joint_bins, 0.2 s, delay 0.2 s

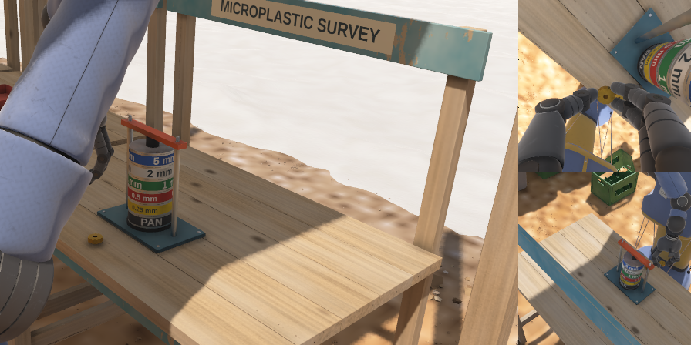R joints 144 -6 -118 110 -38 39 -95, 538 235 139, 0 0 -100, 58 -81 0, 20, tips 0 -23 176, 15 19 177, -15 22 178. Torso joints 467. Base. Camera -196 -837 652, 74 58 -36, 64 -76 9

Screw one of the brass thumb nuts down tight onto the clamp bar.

136 129 124 117 129 144 101 10 128 128 128 128 128 128 128 128 128 128 128 128 128
